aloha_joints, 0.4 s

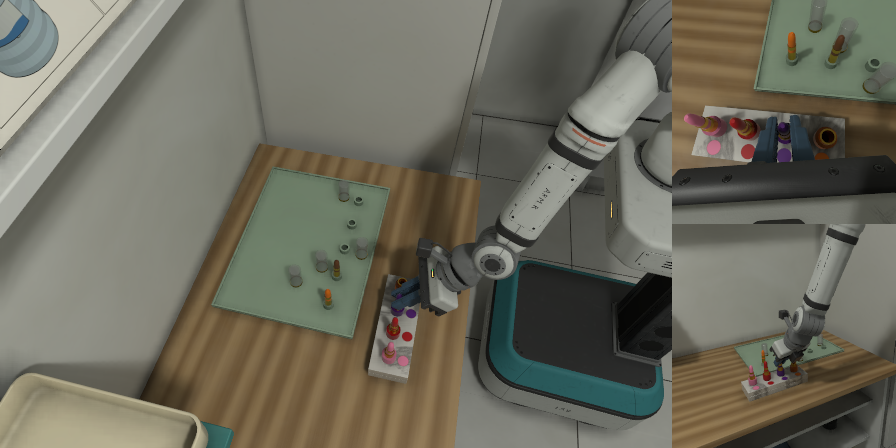R joints -47 48 110 -122 25 -29, 539 395 843, 63 15 -76, 23 -97 0, 13. Torso joints 536. Camera 513 875 1713, 18 -57 -80, -96 -28 -1
[-0.817, 0.845, 1.917, -2.121, 0.429, -0.507, 0.12, 0.536]

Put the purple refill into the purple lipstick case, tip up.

[-0.816, 0.848, 1.916, -2.116, 0.421, -0.511, 0.21, 0.536]
